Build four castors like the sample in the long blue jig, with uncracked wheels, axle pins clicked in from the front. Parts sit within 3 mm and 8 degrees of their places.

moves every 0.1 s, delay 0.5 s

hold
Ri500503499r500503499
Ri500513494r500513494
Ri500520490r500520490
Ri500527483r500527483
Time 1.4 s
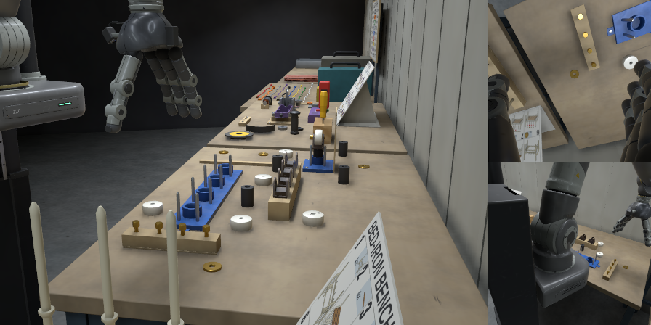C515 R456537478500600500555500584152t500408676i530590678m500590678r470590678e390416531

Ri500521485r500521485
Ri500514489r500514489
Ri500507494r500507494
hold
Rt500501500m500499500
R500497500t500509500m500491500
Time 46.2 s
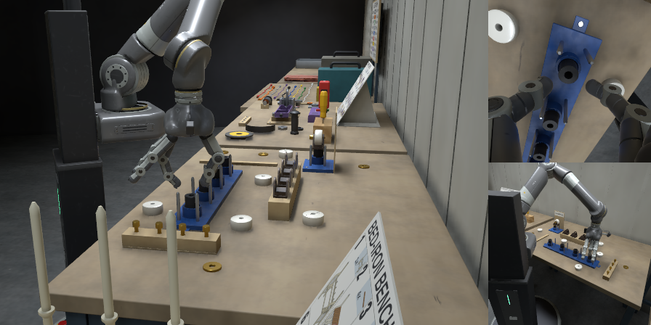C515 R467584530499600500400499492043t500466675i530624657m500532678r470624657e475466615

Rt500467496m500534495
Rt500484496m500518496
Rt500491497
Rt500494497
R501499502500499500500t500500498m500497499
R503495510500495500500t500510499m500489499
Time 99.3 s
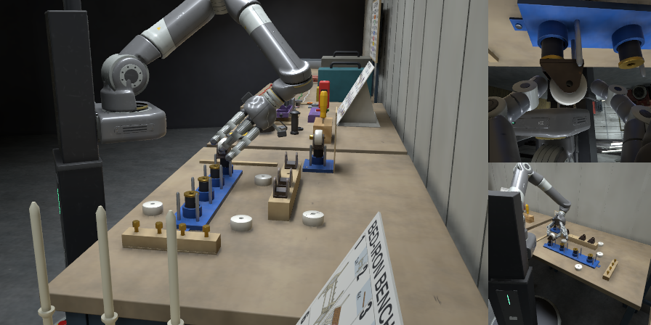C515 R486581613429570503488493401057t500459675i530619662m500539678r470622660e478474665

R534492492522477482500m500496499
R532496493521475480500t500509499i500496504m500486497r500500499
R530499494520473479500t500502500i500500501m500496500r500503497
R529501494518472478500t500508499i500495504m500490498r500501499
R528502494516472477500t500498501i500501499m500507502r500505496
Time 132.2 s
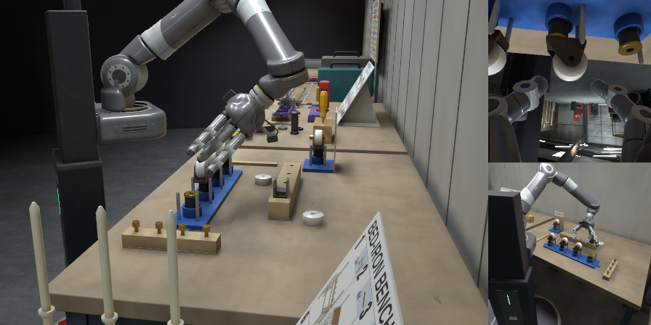C515 R478572553432573507494504400053t500460675i530623658m500537678r470624657e482472623

R528503492510470481500r500501500
R529504492509469481500m500503501
R529506492507469481500
R530509491504469481500
R532512491502470482500
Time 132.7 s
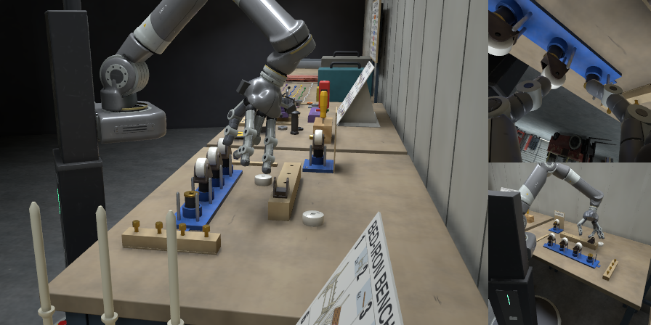C515 R496569548457590504548526416043t500464676i530623657m500531677r470623657e471462616

R529514492500475486500
R520515494499485491500
R511513498500493495500
R504507500
hold
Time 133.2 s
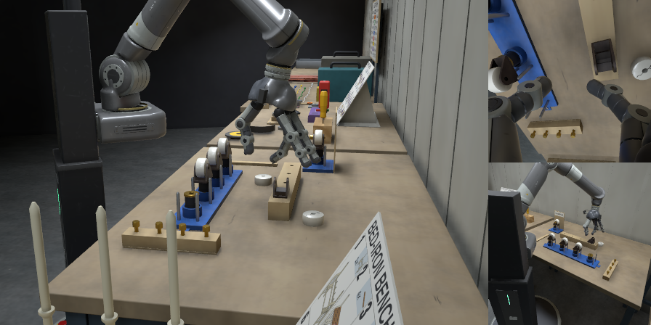C515 R513573544488599501592511462046t500464676i530624657m500534678r470625657e463458608

hold
hold
R500509500
R500517499500500499500
R500522499
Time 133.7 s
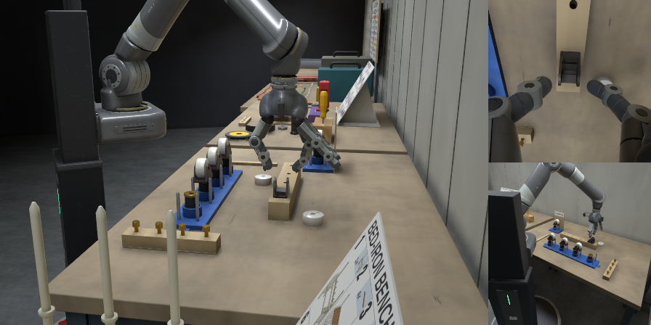C515 R521578542499600500598501482046t500464676i530624657m500534678r470625657e464460605

R499522500t500503501m500495500
R500518501t500504501
R500513500499500500500t500505500m500494500
R500506500t500506500m500494500
Rt500506500m500494500
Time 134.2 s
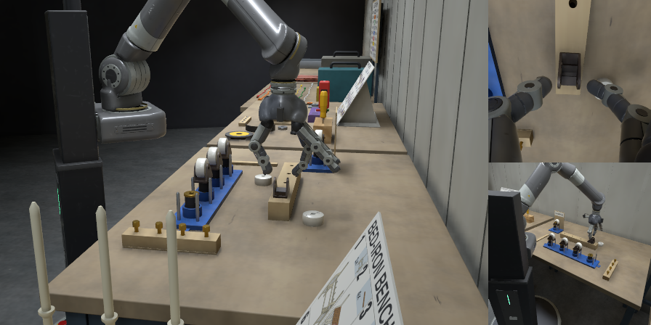C515 R521583542500600500598500482046t500464676i530624657m500534678r470625657e465462604

Rt500506500m500494500
R500500500t500504499m500494498
Rt500512496i500497502m500481493r500496504
Rt500519492i500493506m500470486r500493506
R500499500t500522491i500491508m500467485r500493506
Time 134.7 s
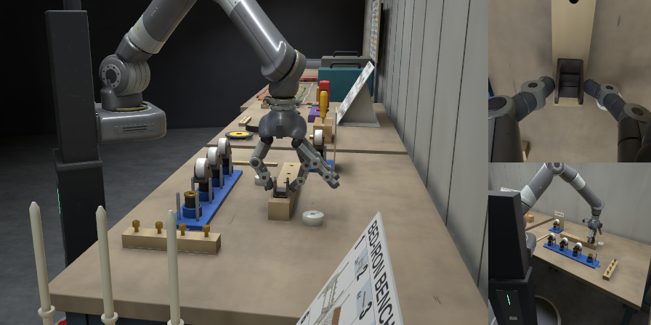C515 R521590542500600500598500482033t500470676i530624657m500526678r470625657e468464603

R500492500t500522491i500493506m500466485r500492506
R500483500i500494504r500492506
R500475500t500521492i500495504r500492506
R499471500i500497502r500492505
R497471500r500492505
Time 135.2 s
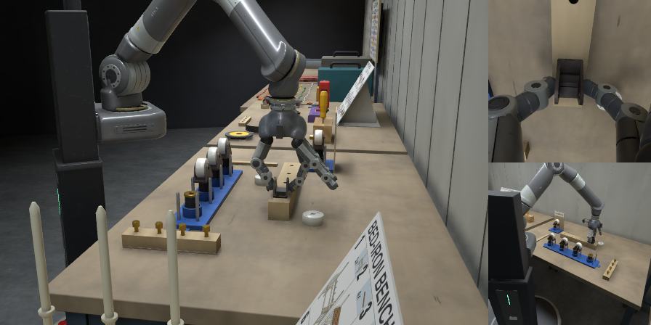C515 R521591542500600500598500482028t500473675i530616664m500524678r470619662e468464603

R491472498
R474477493i500498501r500494503
R456482487
R445487484i500497502r500495502
R442491484i500497502r500495502
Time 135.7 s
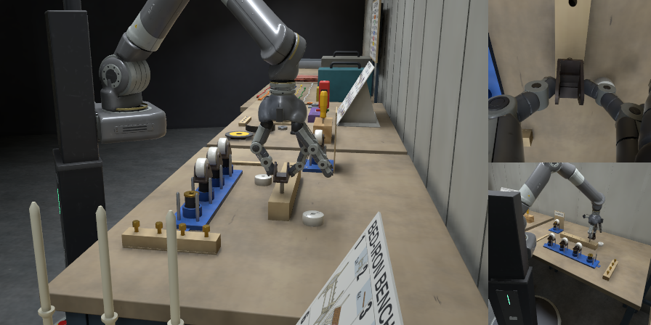C515 R520578542500600499598499482028t500473675i530608670m500524678r470606671e463459606

R441495484r500495502
R441498484i500499500r500496502
R444501485
R449504486i500499500
R464507490i500496502
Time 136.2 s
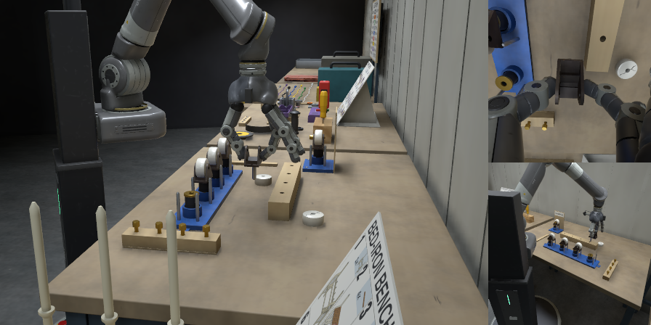C515 R497569535501600499598499482028t500473675i530605672m500524678r470598675e449450606

R479508494
R491505498i500496502
R498501500
Ri500497501
hold
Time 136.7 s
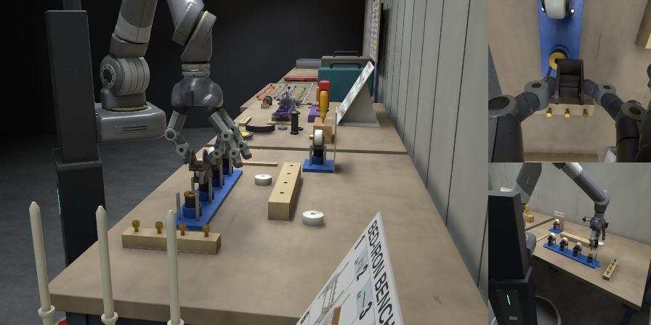C515 R469571527501600500598499482028t500473675i530602673m500524678r470595676e439447604

Ri500497501
hold
R500502500
R499506501501500499500
R499509501
R499510500
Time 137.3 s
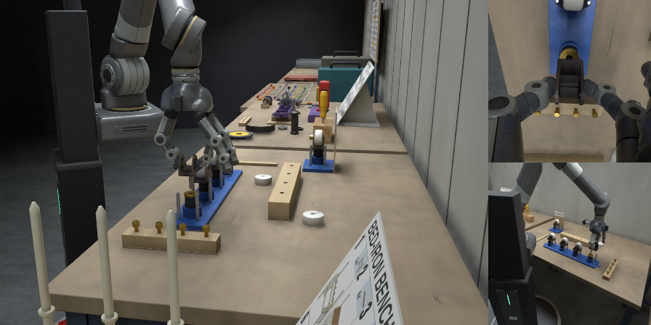C515 R467572526500600500598500482028t500473675i530596676m500524678r470595676e439447603

R500511500
R500513500
R500513500
R500513500
R500512501
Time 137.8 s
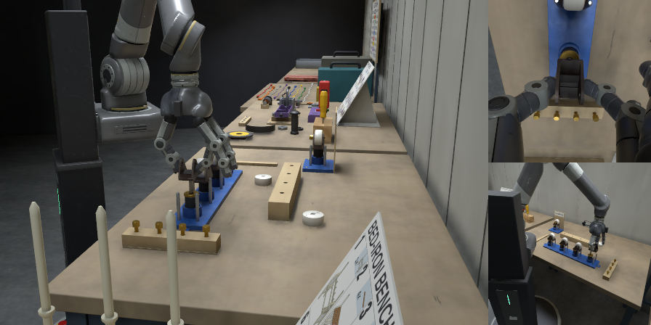C515 R467576526501600501598499482028t500473675i530595676m500524678r470595676e440448601

R500510501
R500507500t500511497m500482494
R500504500t500501500m500499500
Rt500498500m500501500
Rt500497500m500502500
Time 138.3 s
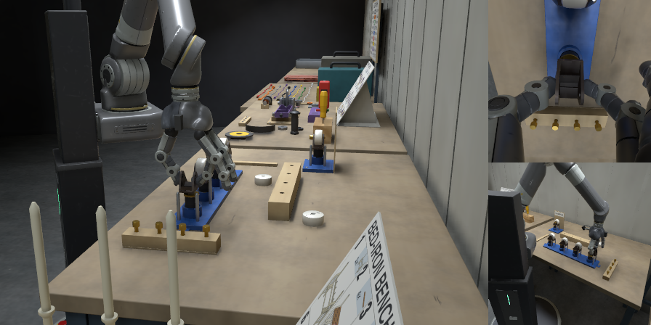C515 R467583526501600501598499482028t500473675i530595676m500524678r470595676e443451598

Rt500497500m500503500
Rt500494500i500508496m500506500r500509496
Ri500517491r500517491
Rt500497500i500517490r500517490
Ri500516489r500515490
R500495500i500514490r500513490
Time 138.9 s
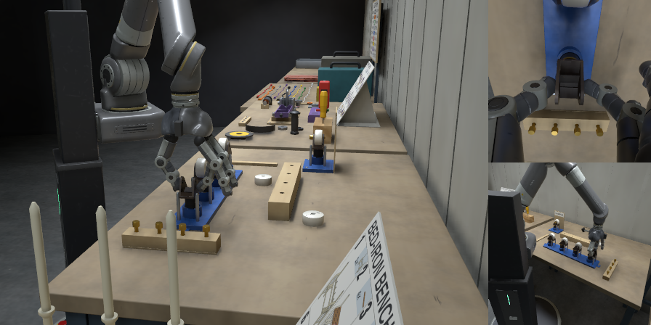C515 R467585526501600501598499482033t500470676i530595676m500527678r470595676e443452597

R500486500i500510492r500511491
R501476502i500506495
R502471504500498500500r500504497
R509473515500492502500t500492500m500508500
R521481532501482505500i500501499
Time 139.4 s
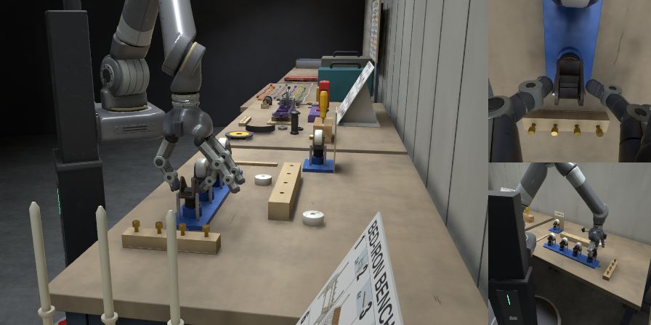C515 R467585526501600501598499482044t500465676i530616664m500532678r470615665e443451597

R530487546501473508500
R532491550502467509500
R532494550504464510500
R531499548505462511500
R531506546507462511500
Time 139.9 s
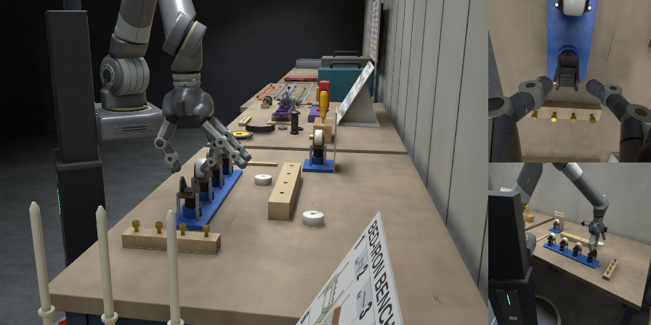C515 R470573531500600500600500491050t500462676i530624658m500536678r470625657e438446607

R530514545509463510500
R529520545510464510500
R530522546511464510500
R531522547512465510500
R531523547512467509500
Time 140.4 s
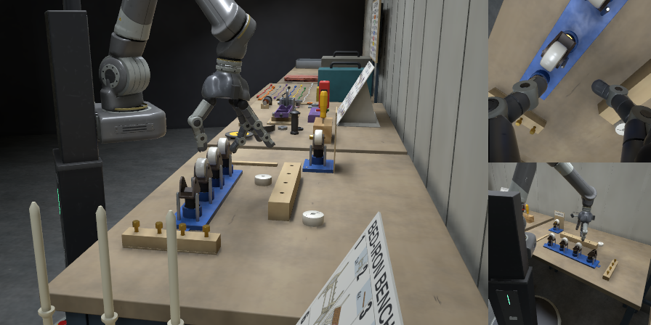C515 R486569558482598499583516554059t500458676i530624657m500540678r470624657e442445615

R529524545512471508500
R526525542511477507500
R521524533508484504500
R512520519504491502500
R505512508502497500500
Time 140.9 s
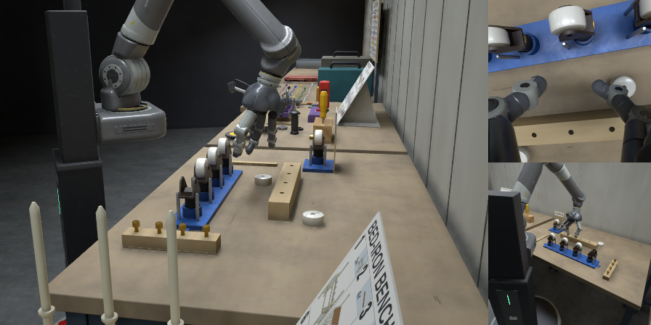C515 R502580583463593499526511596059t500458676i530624657m500540678r470624657e460454616

R501505502
hold
hold
R500499500500500500500
R500500500
